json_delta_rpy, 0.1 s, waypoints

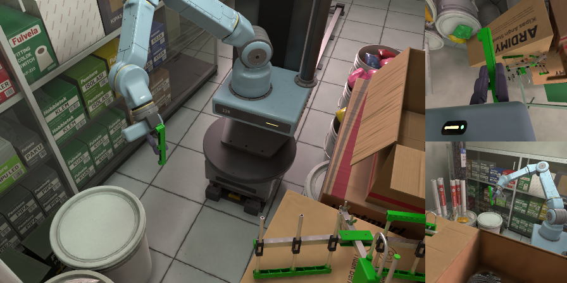R 590 -66 775, 29 58 -76, -87 48 4, 13. Base. Camera 1129 329 1487, -62 -29 -73, -41 91 -1

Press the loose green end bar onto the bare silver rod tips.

{"arm": {"position": {"x": -12.3, "y": 74.4, "z": 43.4}, "rotation": {"roll": 17.4, "pitch": 5.6, "yaw": 1.2}, "grip": 0.00}, "base": {"forward": 0.5, "left": 0.0, "turn_left": 0.0}}
